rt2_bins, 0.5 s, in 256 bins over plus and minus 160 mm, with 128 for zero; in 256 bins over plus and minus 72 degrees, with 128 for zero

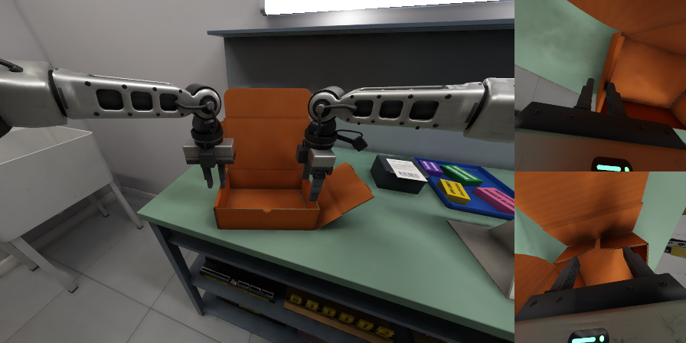R 488 -141 948, 1 0 -100, -100 2 -1, 79. L 493 109 952, 0 -1 -100, -1 -100 1, 24. Base. Head 0 34. Camera 127 0 1240, 83 0 -57, 0 -100 0

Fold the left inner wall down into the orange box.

0 130 119 155 131 127 137 81 129 128 130 128 128 128 200 128 128 128 128 128
